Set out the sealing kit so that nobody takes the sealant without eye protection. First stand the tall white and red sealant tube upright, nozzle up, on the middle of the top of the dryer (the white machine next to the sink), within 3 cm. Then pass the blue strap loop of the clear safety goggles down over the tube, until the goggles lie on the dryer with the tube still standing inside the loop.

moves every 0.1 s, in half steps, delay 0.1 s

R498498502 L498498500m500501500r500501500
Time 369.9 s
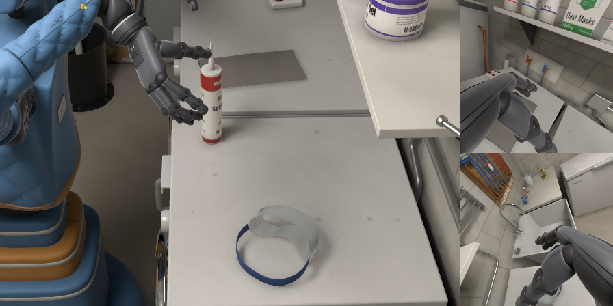C542 R490685500587548511492536407096t517487622i529606624m506607625r482607621e400675465 L489723638563562453442497419096t517513622i529394623m506393625r482393621e435722710

L496500491502502502500t500496501i500504501m500505500r500505500
L494506477506506503500
L494514456509510506500t500496501i500505501m500505500r500505500e525486474
L492520437512516510500t500496501i500504500m500501500r500505500e529468465
L490524423515520515500t500490502i500505501m500502500e533454453
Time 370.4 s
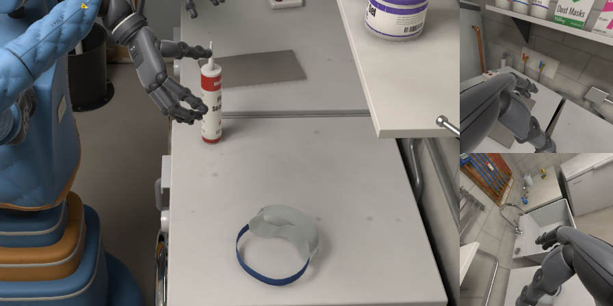C542 R490685500587548511492536407096t517487622i529606624m506607625r482607621e400675465 L488725631557567453437499422093t517508623i528400625m506399625r483399621e439721707

L489526417517520516500t500497500i500502500m500503500r500502500e540460438
L489526417517520516500t500495501i500503501m500502500e536458438
L488526422516520513500t500489501i500507501m500504500e530464439
L492522437514516511500t500502499i500499499m500501500
L493514454509512508500i500497499e518486459
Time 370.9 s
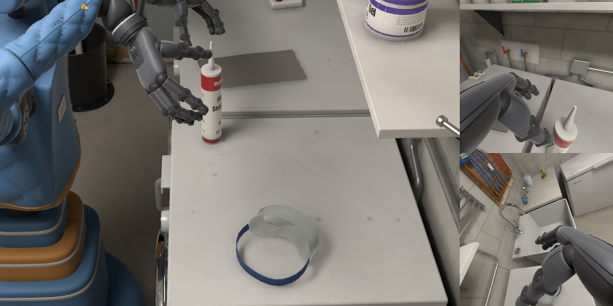C542 R490685500587548511492536407096t517487622i529606624m506607625r482607621e400675465 L485734609538581456424500435075t517497625i528407626m506402624r483402621e448709691

L495508475505508505500t500508499e508490479
Le502496492
hold
L496498501
Lm500501500
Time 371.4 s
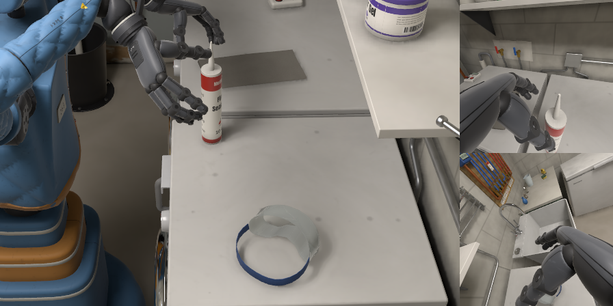C542 R490685500587548511492536407096t517487622i529606624m506607625r482607621e400675465 L485736604534584457421500438086t517505624i528403625m506402625r483402621e451707685

L500506498t500496500i500505500m500505500r500505500
L503516493
L509528485t500496500i500504500m500505500r500505500
L512536480t500496500i500505500m500505500r500505500
L512542480t500496500m500505500r500505500
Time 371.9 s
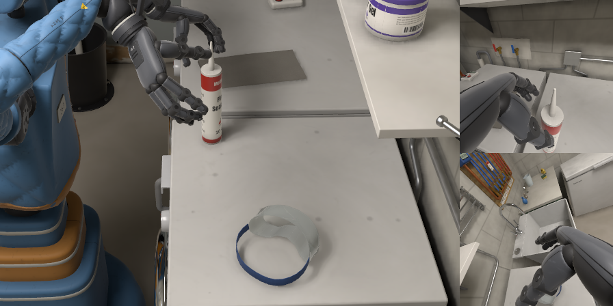C542 R490686500587548511492536407096t517487622i529606624m506607625r482607621e400675465 L487741601534584457421500439076t517500624i528408625m506408624r483408621e453709684

L510542480t500497500i500505500m500505500r500505500
R496496501 L510538481t500497500i500505500m500505500r500505500e511520484
L507530483t500497500i500505500m500505500r500505500e509514485
L504518491t500497500i500505500m500505500r500505500e506512491
Lt499497500i500505500m500505500r500505500e501502496
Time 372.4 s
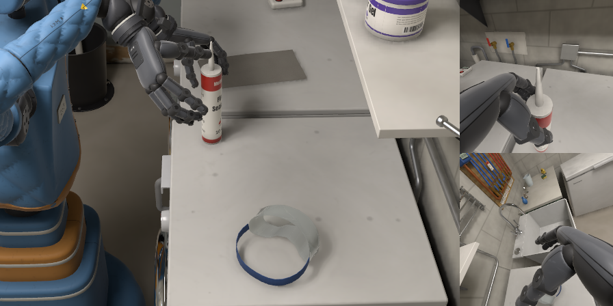C542 R490686500587548511492536407096t517487622i529606624m506607625r482607621e400675465 L490751596534584457421500439063t517495624i527416625m506416625r484416621e456715678

Lt499497500i500505500m500505500r500505500
Lt500497500i500505500m500505500r500505500
Lt500497500i500505500m500505500r500505500
Lt500496500i500499500m500505500r500505500
Lt500496500m500505500r500505500
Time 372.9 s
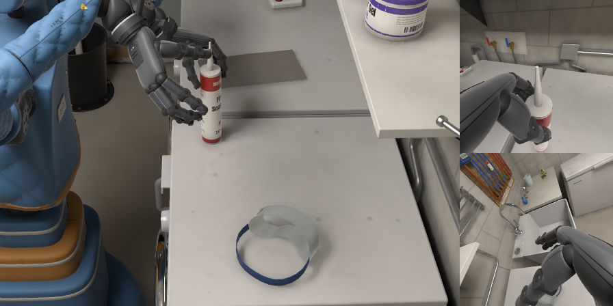C542 R490686500587548511492536407096t517487622i529606624m506607625r482607621e400675465 L490752596534584457421500438051t517491624i526423625m506424625r485424621e456715678

Lt500496500m500500499r500505500
Lt500495500m500499500r500505500
Lt500495500r500505500
Lt500495500r500505500
Lt500499500r500505500
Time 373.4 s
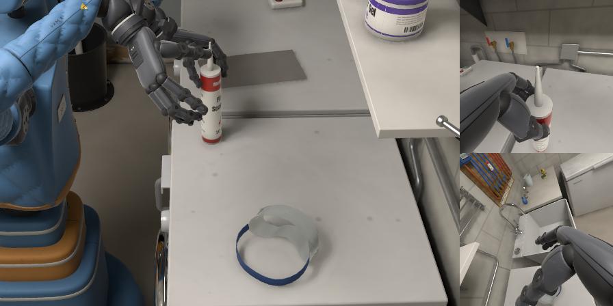C542 R490685500587548511492536407096t517487622i529606624m506607625r482607621e400675465 L490752596534584457421500438046t517484624i527420625m506423625r485432621e456715678

Lt500490498i500506499m500504499r500496500
Lt501481496i499511498m500507498
Lt502474494i499514498m500510498
Lt502476494m500510497r500498500
Lt503476494i499515498m500512497r500501500
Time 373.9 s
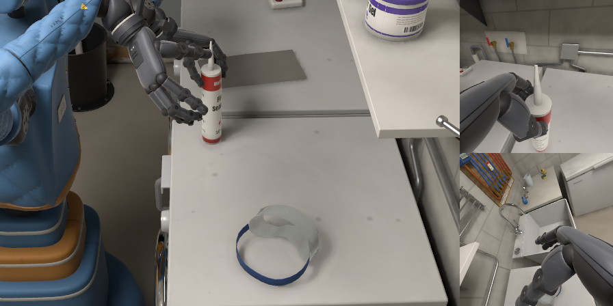C542 R490685500587548511492536407096t517487622i529606624m506607625r482607621e400675465 L490752596534584457421500438039t516479623i526423624m506424625r485429621e456715678

Li499515497m500513497r500502500
Lt503485497i499510499m500510498
hold
hold
L495494503t502484497m500508498
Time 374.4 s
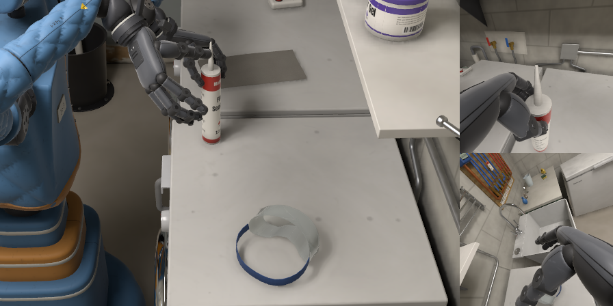C542 R490685500587548511492536407096t517487622i529606624m506607625r482607621e400675465 L490752596534584457421500438037t517479623i526425625m506426625r485430621e456715678

hold
hold
L500476500
L505458493
L526458472498504500500t503480496i499510498m500509498
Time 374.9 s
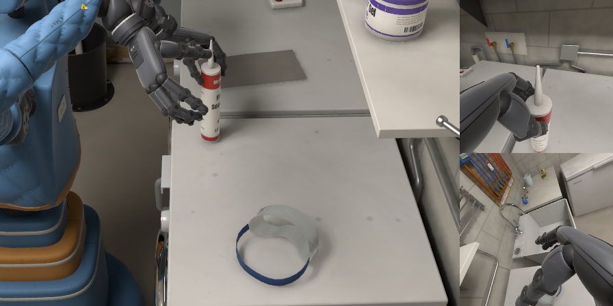C542 R490686500587548511492536407096t517487622i529606624m506607625r482607621e400675465 L490749596534584457421500438038t516480623i526425625m506426625r485430621e456714678

L549470448498510500500t503478494i499512497m500510497
L565482435500512500500t504475493i499513497
L571490428500514500500e515504442
L571496426500516498500t504476494m500511497e512502437
L569496426498516498500e510506435
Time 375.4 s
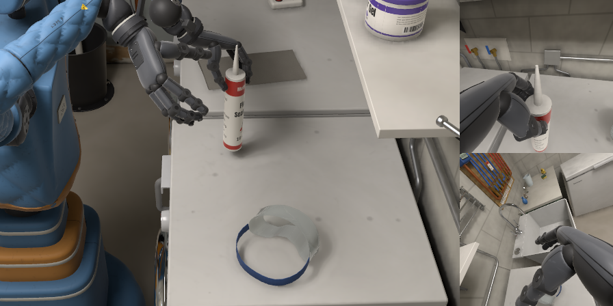C542 R490686500587548511492536407096t517487622i529606624m506607625r482607621e400675465 L506744579528584454415499447037t516478623i526425624m506426625r485430621e459712666

L569492426498516498500e507508430
L571496426498516500500e506516424
L573494426498514498500e500510416
L568496430498514498500
L559492438498514498500
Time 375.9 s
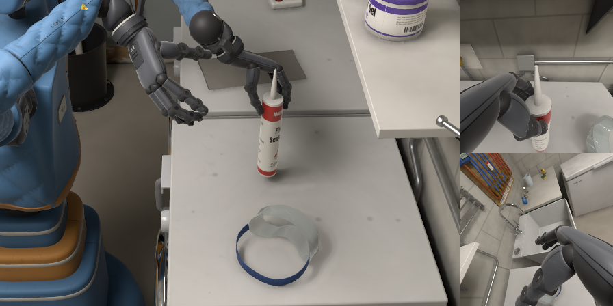C542 R490686500587548511492536407096t517487622i529606624m506607625r482607621e400675465 L527744558521584450408499460037t516479623i526425624m506426625r485430621e461715646

L549494446498512498500
L546498454498508498500
L533512466498506498500
L521528477
L510528490500502498500
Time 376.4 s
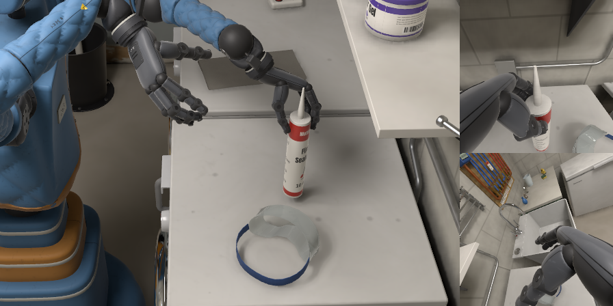C542 R490686500587548511492536407096t517487622i529606624m506607625r482607621e400675465 L539747545517584448405499468037t516479623i526425624m506426625r485430621e456718623

L500520500
L495508503
hold
L495494503
hold
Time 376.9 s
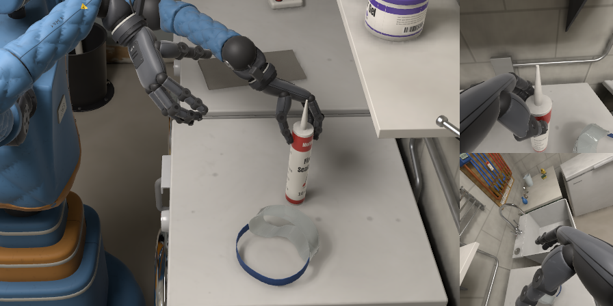C542 R490685500587548511492536407096t517487622i529606624m506607625r482607621e400675465 L541752543517584448405500469037t516479623i526425624m506426625r485430621e455721619

hold
hold
L495494505
L495494507
hold
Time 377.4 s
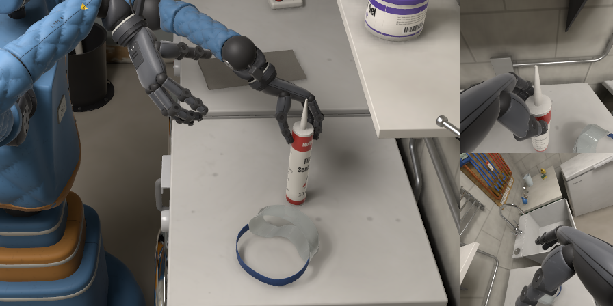C542 R490686500587548511492536407096t517487622i529606624m506607625r482607621e400675465 L541751543517584448405500469037t516479623i526425624m506426625r485430621e455721619

L495494505
hold
hold
Rt500504501i500496501m500495500r500495500 L495496503t502488498i500507499m500506498
Lt499500500i500501500m500501500
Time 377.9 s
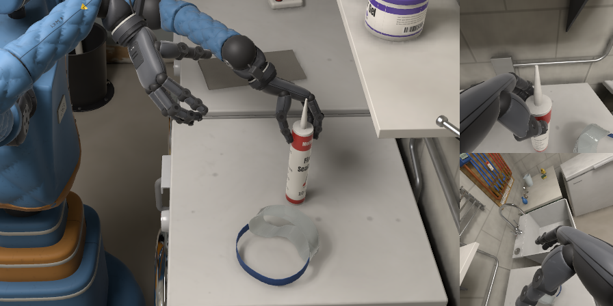C542 R490686500587548511492536407096t517487622i529606624m506607625r482607621e400675465 L541751544517584448405500469037t516479623i526425624m506426625r485430621e456721620

Ri500495501m500495500r500495500 L495496503t500501500i500499500m500499500r500499500
Rt500505501i500495500m500495500r500495500 Lt501500500i500498500m500498500r500498500
Rt500506501i500498500m500499500 Lt501500500i500498500m500498500r500497500
Rt500514502i500495501m500497500 Lt501501500i500498500m500498500r500496500
Rt500502500i500498500m500499500 Lt501509500i501492500m500492500r499489500
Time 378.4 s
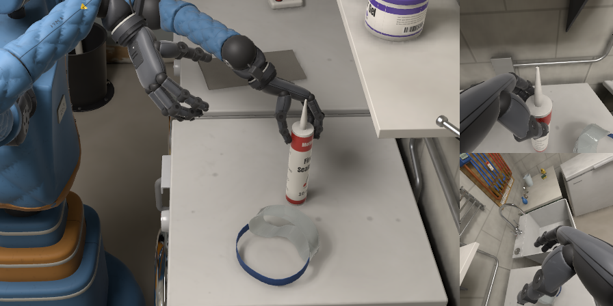C542 R490685500587548511492536407087t517496624i528598625m506600625r483598621e400675465 L541751544517584448405500469044t516482624i526422625m506423625r485428621e456721620

Rt500507501i500494501m500496500 Lt501516500i501485500m500486499r499486500
Rt500495499i500502499m500499500 Lt500517500i502483500m500484499r498482500
Lt500516500i502484500m500485500r499484500
Li501492500r499488500
Ri500501500 Li500499500m500495500r499493500
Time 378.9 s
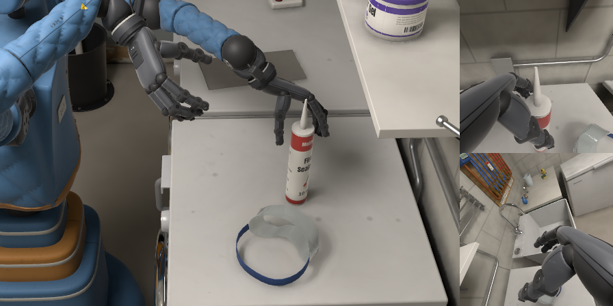C542 R490686500587548511492536407083t517498624i528597625m506597625r483598621e400675465 L541751544517584448405500469087t517504624i529399625m506402625r483405621e456721620

hold
hold
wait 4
L494488509
L490472519
L485454536
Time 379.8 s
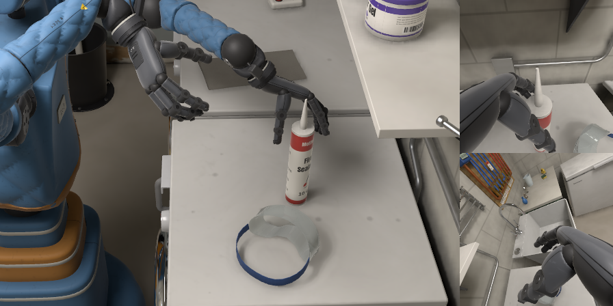C542 R490686500587548511492536407085t517496624i528597625m506597625r483598621e400675465 L540750545517584448405500469090t517506624i528401625m506400625r483400621e456720620

L478438553e517464570
L466438571e516456597
L455452585e513468612
L448470592e506480617
L444484593
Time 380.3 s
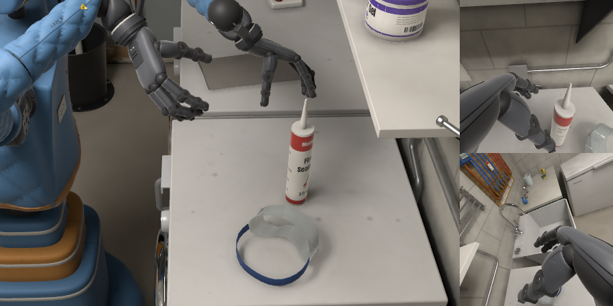C542 R490685500587548511492536407085t517496624i528597625m506597625r483598621e400675465 L532737562518584448405500469090t517506624i528401625m506400625r483400621e460712644

L441492595
L441494597
L443494595
L446494589e472502592
L453496575e471498576
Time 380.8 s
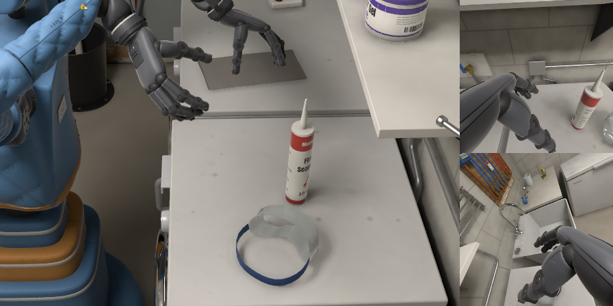C542 R490685500587548511492536407085t517496624i528597625m506597625r483598621e400675465 L516735588518584448405501469090t517506624i528401625m506400625r483400621e457711674

L465496556
L477496534
L489496514
hold
hold
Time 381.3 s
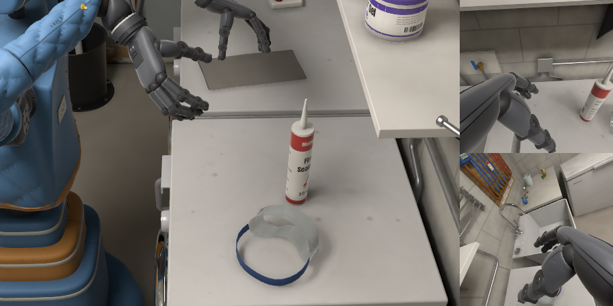C542 R490685500587548511492536407085t517496624i528597625m506597625r483598621e400676465 L510734598517584448405500469090t517506624i528401625m506400625r483400621e451711688

L498498502
hold
hold
R495494503 L500500500
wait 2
R496496501
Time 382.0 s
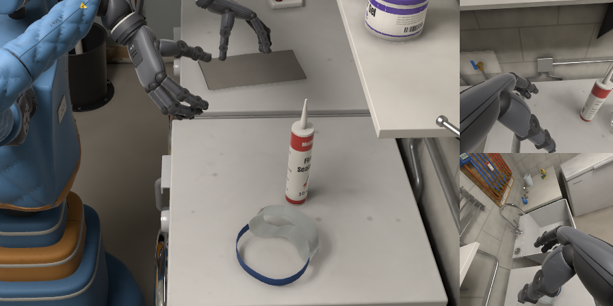C542 R489685500587548511492536407085t517496624i528597625m506597625r483598621e400675465 L510735598517584448405500469090t517506624i528401625m506400625r483400621e451711687

hold
R496498497
R498500491498498502500
R499502485497496506500e495504495
R498504479497494506500e491504494
R497506475495492507500e490510488
R496508469494492509500e489514486
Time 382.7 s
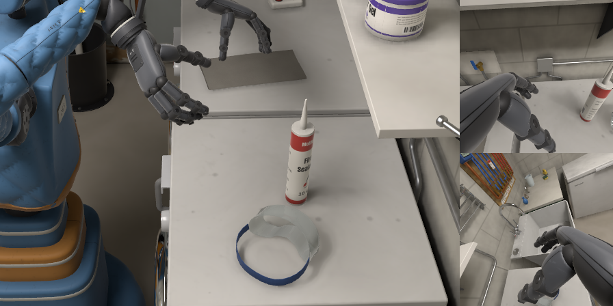C542 R489686497585550513494534406085t517496624i528597625m506597625r483598621e398677464 L510735598517584448405500469090t517506624i528401625m506400625r483400621e451711687

R499512465494490509500e487518485
R497514463492488511500e485522483
R496518458491486513500e485524481
R496522455491482513500e483528481
R498526455491480513500e484532479
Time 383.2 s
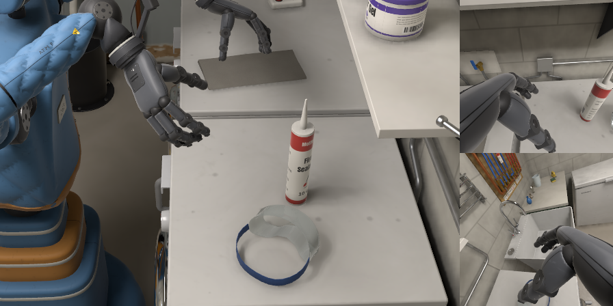C542 R489691487578560518501528404085t517496624i528597625m506597625r483598621e394683458 L510735598517584448405500469090t517506624i528401625m506400625r483400621e451711687

R498532455491478515500e486534479
R498538457489474514500e486538479
R500544459489472514500e488542479
R501550462489468516500e492544480
R502554468487464516500e496546481 L498496502
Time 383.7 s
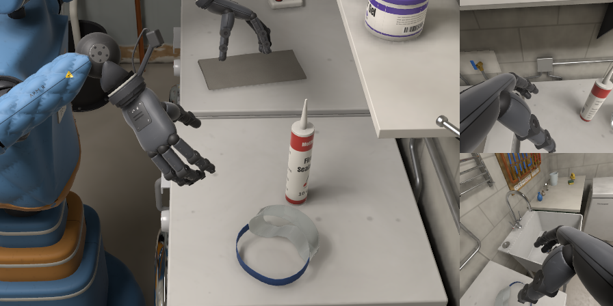C542 R489702474564571529521520404085t517496624i528597625m506597625r483598621e389694452 L510735598517584448405500469090t517506624i528401625m506400625r483400621e451711687

R505558474485462513500e499548482
R508562481486458511500e503552482
R512566490484454509500e509552485
R515568499482452509500
R517570505480450506500
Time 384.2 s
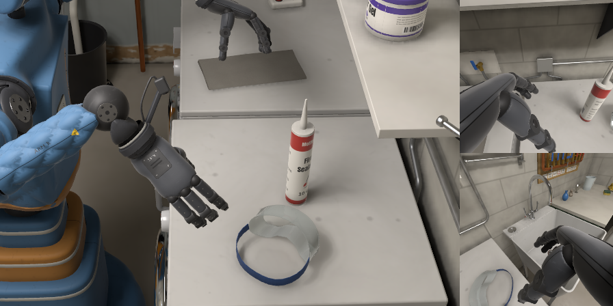C542 R491720468541582539554513417085t517496624i528597625m506597625r483598621e389709447 L510735598517584448405500469090t517506624i528401625m506400625r483400621e451711687

R520570514479448504500e526552493
R522568525477446502500e536560493
R526566534476442499500
R531560541474442497500
R530560544472442497500
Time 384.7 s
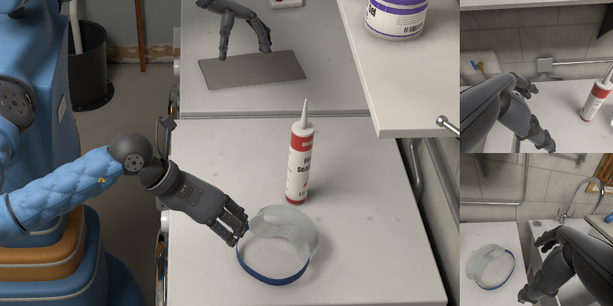C542 R498739472518591536588501453085t517496624i528597625m506597625r483598621e395722445 L510734598517584448405500469090t517506624i528401625m506400625r483400621e451711687

R531552551471442492500e549542507
R532548555471442490500e549530509
R532540557470444488500e551524512
R533538559470446486500e552522514
R531532559468446486500e550516516
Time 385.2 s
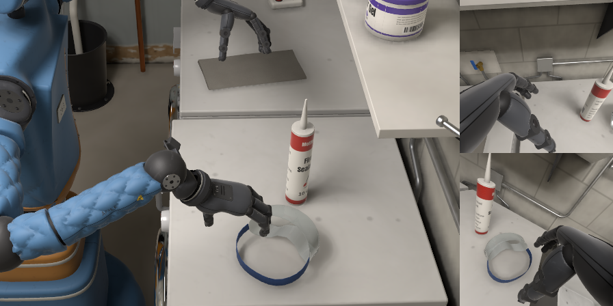C542 R507755485510598517599489508085t517496624i528597625m506597625r483598621e408732447 L510735598517584448405500469090t517506624i528401625m506400625r483400621e451711687

R528526556468448486500e550512518
R528522556470450484500e549510520
R526520556471454482500e545504519
R525516552471456482500e541498518
R522510547472460485500e537496517
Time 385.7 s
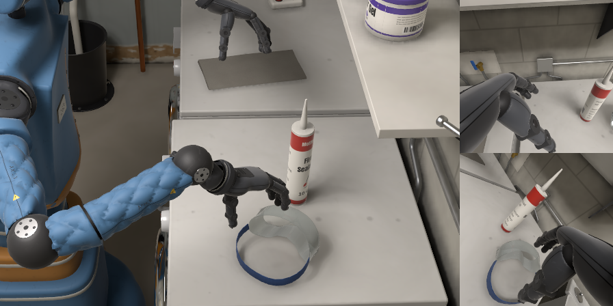C542 R516763500521598495581485557085t517496624i528597625m506597625r483598621e420734452 L510735598517584448405500469090t517506624i528401625m506400625r483400621e451711687

R518508542474464485500e539496520
R517506540476466485500e532494516
R516504536480470488500e530494516
R512502531482476488500e526496515
R509500526484480489500e524496515
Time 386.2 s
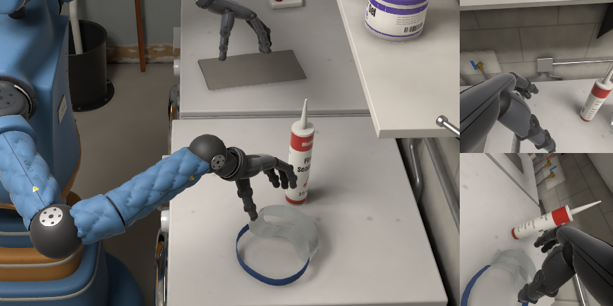C542 R522766511539591483554493584085t517496624i528597625m506597625r483598621e429732456 L510735598517584448405500469090t517506624i528401625m506400625r483400621e451711687

R506498522487482491500e518494512
R505498515489486494500e515496509
R504498511493490497500e515498509
R501498506496496497500
hold
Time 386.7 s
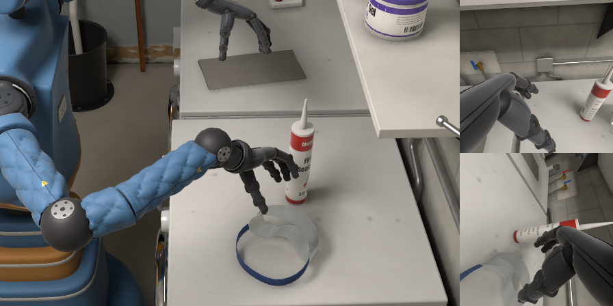C542 R525767516548585479540500592085t517496624i528597625m506597625r483598621e433731458 L510735598517584448405500469090t517506624i528401625m506400625r483400621e451711687

R496498501
hold
hold
R504512499500498500500t500503500i500497500m500497500r500498500
R511528496t500505500i500495500m500495500r500495500
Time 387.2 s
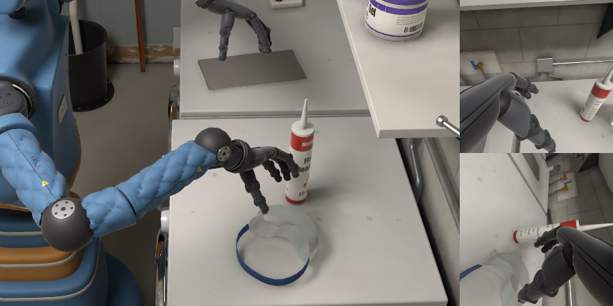C542 R525767516549585479540500592084t517497624i528597625m506597625r483598621e433731458 L510735598517584448405500469090t517506624i528401625m506400625r483400621e451711687

R515542495500498500500i500495500m500495500
R515550497t500505500i500495500m500495500r500495500
R511552498t500504500i500495500m500495500r500495500
R504550499t500505500i500495500m500495500r500495500
R500544500t500504500i500495500m500495500r500495500
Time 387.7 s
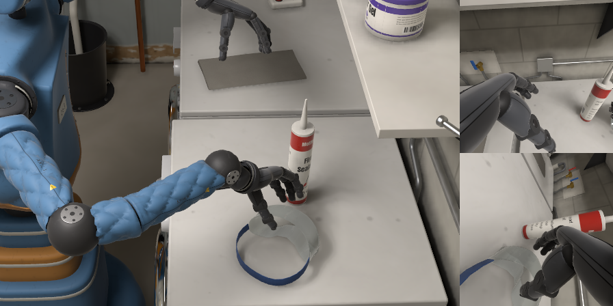C542 R529780515549585480539500592069t517504624i527589625m506589625r484590621e434736460 L510735598517584448405500469090t517506624i528401625m506400625r483400621e451711687

R498536502t500504500i500495500m500495500r500495500
R498518502t500504500i500495500m500495500r500495500
R498504502t500504500i500495500m500495500r500495500
Rt500504500i500495500m500495500r500495500
Rt500504500i500495500m500495500r500495500
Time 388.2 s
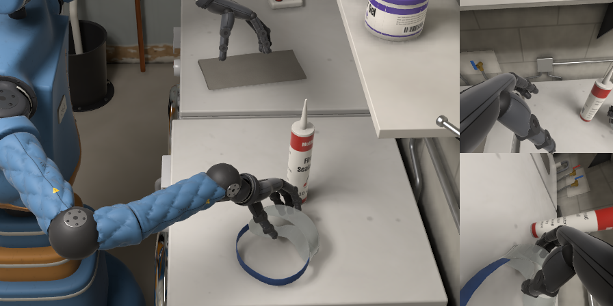C542 R530787515549585480539500592055t517510624i527581625m506581625r484582621e434739460 L510735598517584448405500469090t517506624i528401625m506400625r483400621e451711687

Rt499504500i500495500m500495500r500495500
Rt499504500i500495500m500495500r500495500
Rt500504500i500495500m500495500r500495500
Rt500504500i500495500m500495500r500495500
Rt500499500i500495500m500499500r500495500
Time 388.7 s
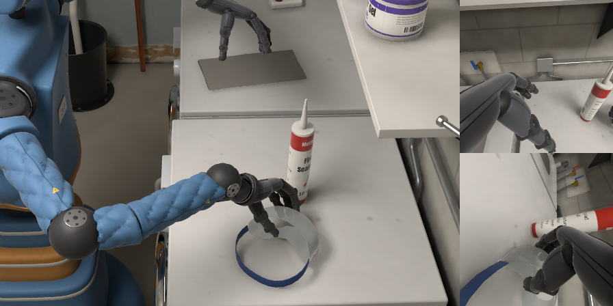C542 R530787515549585480539500592042t517515624i526573625m506574625r485574621e434739460 L510735598517584448405500469090t517506624i528401625m506400625r483400621e451711687

Rt500503500i500499500m500499500r501494500
Rt501510499i500497499m500498499r500499500
Rt501517498i500495499m500496499r500498499
Rt501518497i499493499r500497499
Rt501518497i499491498m500494499r500497499
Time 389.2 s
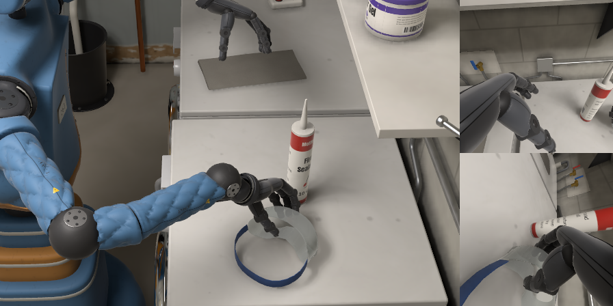C542 R530787515549585480539500592039t517517624i526572625m506573625r485572621e435739460 L510735598517584448405500469090t517506624i528401625m506400625r483400621e451711687

Rt501517497i499490498
Rm500493498
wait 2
R498478502
R497454504500498500500
R497428506500496500500e506472501
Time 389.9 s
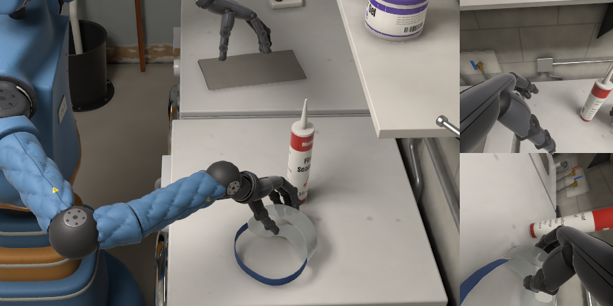C542 R530784515549585480539500592039t517517624i526572625m506572625r485571621e435738460 L510735598517584448405500469090t517506624i528401625m506400625r483400621e451711687

R498410508500494500500
R498398512500488500500
R499394516498484500500
R499392518498484500500
R499392518500484500500
